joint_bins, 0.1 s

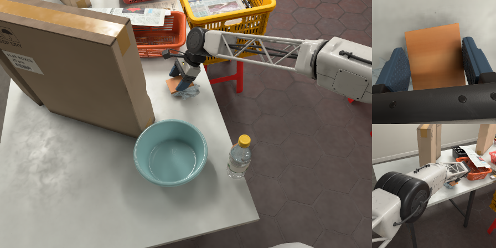R joints 15 49 33 32 38 57 97, 1239 -220 794, 37 44 -82, 76 -64 0, 69. Camera 831 368 1597, 30 -45 -84, -87 -49 -4

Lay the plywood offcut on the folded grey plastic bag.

128 126 128 130 128 129 129 159
